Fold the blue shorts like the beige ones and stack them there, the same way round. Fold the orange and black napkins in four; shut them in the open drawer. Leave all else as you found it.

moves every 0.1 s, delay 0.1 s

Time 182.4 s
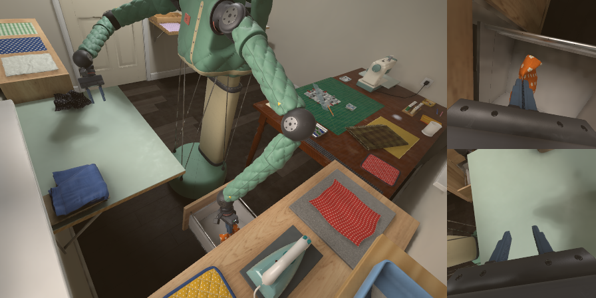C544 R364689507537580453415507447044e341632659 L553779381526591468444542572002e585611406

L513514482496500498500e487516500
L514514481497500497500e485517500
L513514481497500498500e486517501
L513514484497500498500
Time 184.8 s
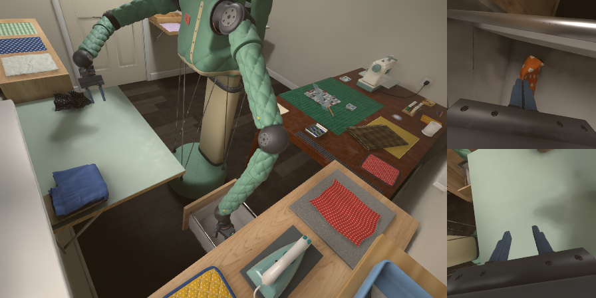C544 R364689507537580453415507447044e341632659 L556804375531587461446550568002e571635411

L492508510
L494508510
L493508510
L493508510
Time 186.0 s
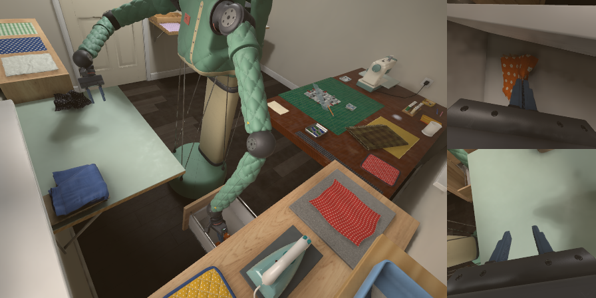C544 R364689507537580453415507447044e341632659 L548816386531587461446550568002e563646416

L500498500
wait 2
L499499502
L498500503
L498500504
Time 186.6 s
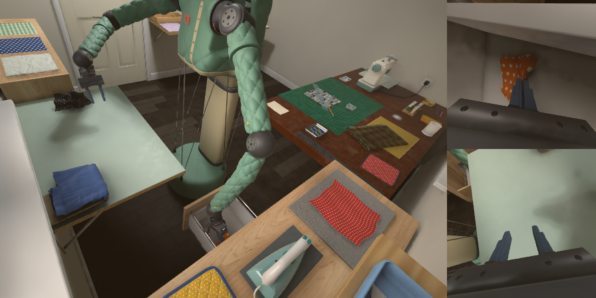C544 R364689507537580453415507447044e341632659 L547816387531587461446550568002e563647416

L498501504
L497502505
L497502505500501500500e491505501
L497502504
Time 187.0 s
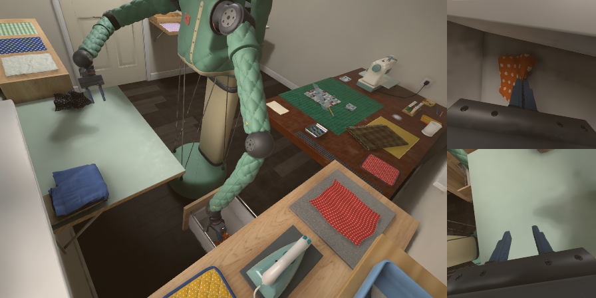C544 R364689507537580453415507447044e341632659 L546817388531587461446550568002e562648416

L497502504
L498502504
L498502504
L498502503
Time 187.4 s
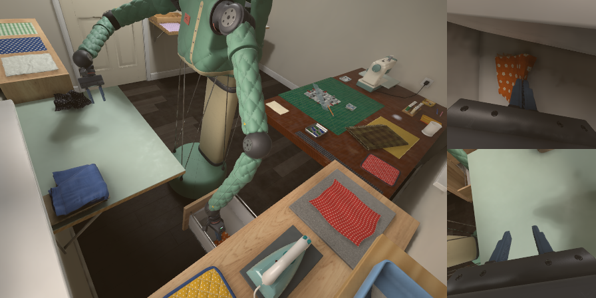C544 R363689507537580453415507447044e341632659 L545819390530587461447550569002e560649417

L498502503
L498502503
L498501503
L499500502
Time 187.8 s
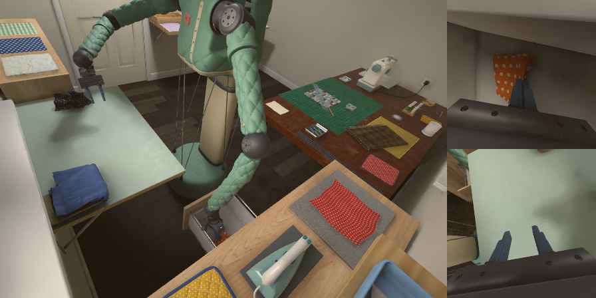C544 R364689507537580453415507447044e341632659 L544821390530587461447550569002e559651418

hold
hold
hold
L500500502
L499501503
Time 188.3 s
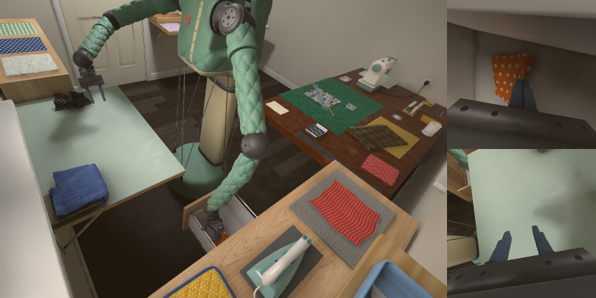C544 R364689507537580453415507447044e341632659 L544821391530587461447550569002e559651418

L498502504499499500500
L499501503
L500500502
L500499501
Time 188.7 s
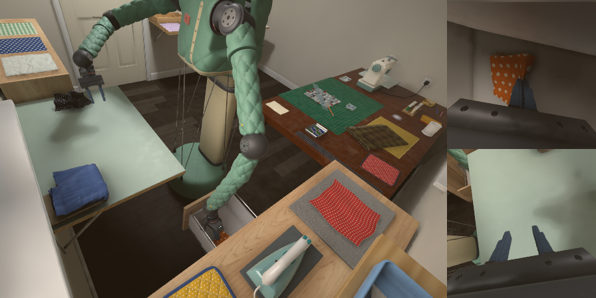C544 R364689507537580453415507447044e341632659 L543822392531587460446550568002e558653419

hold
hold
L501498501500500500520
hold
hold
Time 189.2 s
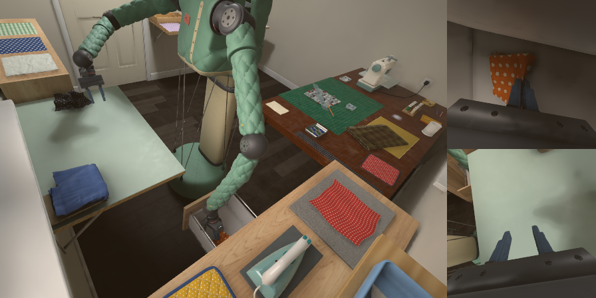C544 R364689507537580453415507447044e341632659 L543823392531587461446550568016e558653419

hold
L500497501501500500500
hold
hold
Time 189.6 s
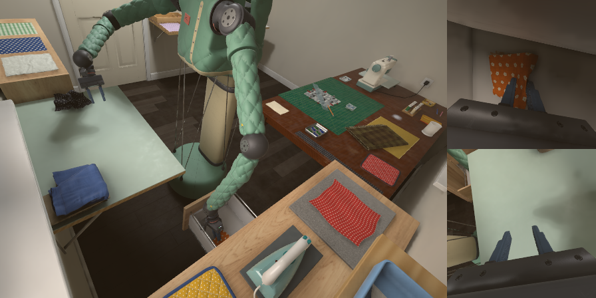C544 R364689507537580453415507447044e341632659 L543822392531587461446549568022e558653419

hold
L498493503500500501500
L496487505501500502500
L496481504503500503500
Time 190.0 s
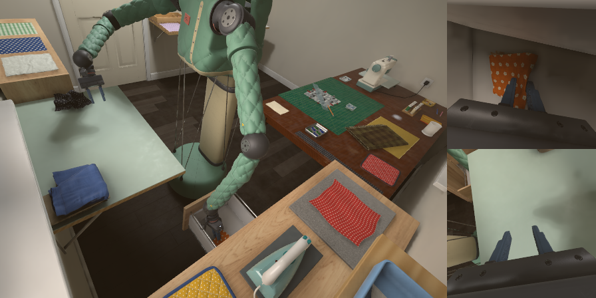C544 R364689507537580453415507447044e341632659 L543821393530587462446549569022e559652418

L497479504505501504500
L500478502507501505500
L500478501509500506500e512474486
L502477499509500507500e512472486
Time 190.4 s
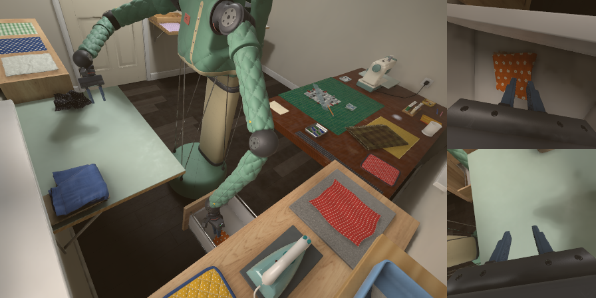C544 R364689507537580453415507447044e341632659 L542813394524592469444540573022e565643414

L503477498509500507500
L506477497509500507500
L507478496509500507500
L507481496508500506500
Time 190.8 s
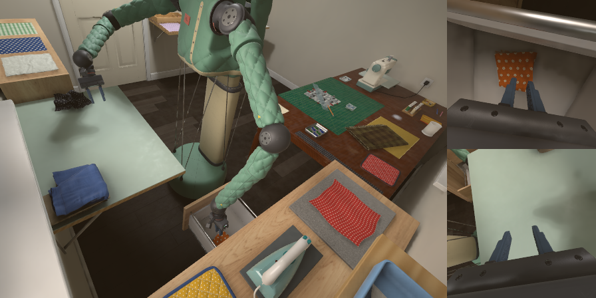C544 R364689507537580453415507447044e341632659 L543804393514597481441524577022e572631409

L506486496506500504500
L503492498503500502500
hold
hold
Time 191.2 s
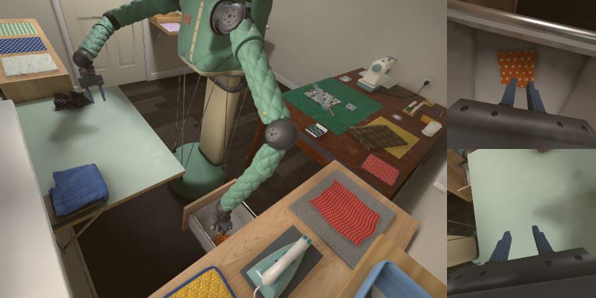C544 R364689507537580453415507447044e341632659 L545800391509599488440515578022e575624407

hold
R499498502500498501493 L499487503500500500511
R497498502501497503500 L499474505
R495498501501496504500 L498461506501499501500
R494499501502496505500 L497455507
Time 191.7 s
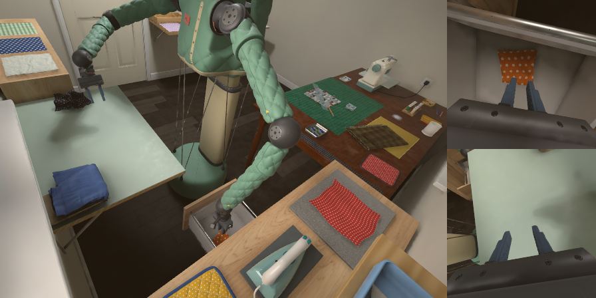C544 R363688507536581454417506445044e341632658 L545795392509599488440515578028e578620406

R492498502502495506496 L497451508501500501500
R492498502502495506500 L496451508501500501500e520463498
R491499502502495505500 L495450508e519463499
R491499502502495505500 L495450508501500501500
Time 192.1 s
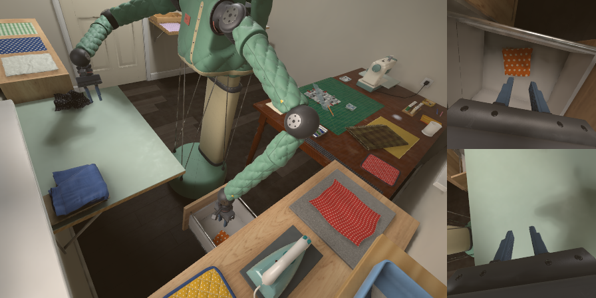C544 R360688507533585458420501440033e339630656 L544776394508599489439513578033e588605406

R490498502502494506500 L496450509502500501500
R490498503502494506500 L496449508502500502500
R490499503502494506500 L495447508502500502500
R488499504502493506500 L494445508503500502500
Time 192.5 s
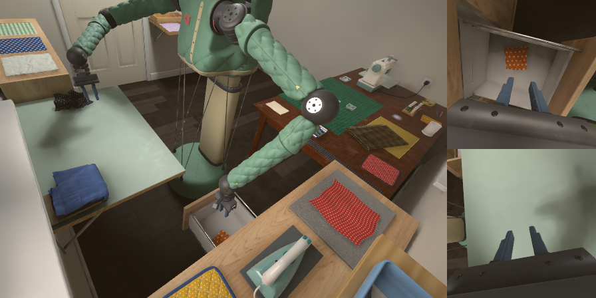C544 R356688507529588463425497434033e338628654 L541755397506599491439511578033e599590408

R487499504502493505500 L494444507503500502500
R487499504503493505500 L493445507503500502500
R487499503502493505500 L492447508
R486498503502493506500 L491449508502500502500
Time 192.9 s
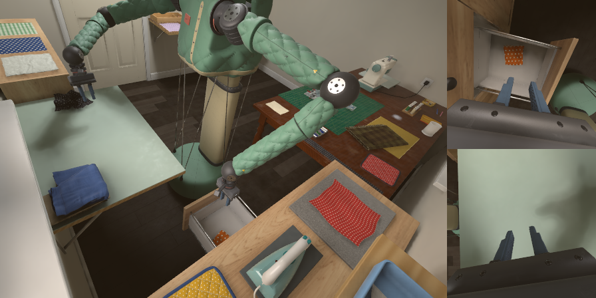C544 R351688509526592469433494426033e336626652 L539733400503600495438506579033e610575414

R487499505502494506500 L491454508503500502500
R487499504502493506500 L490457509503500502500e517486514
R487499504502493505500 L488464510502499501500e511492510
R487499504502493505500 L487468511501499501500
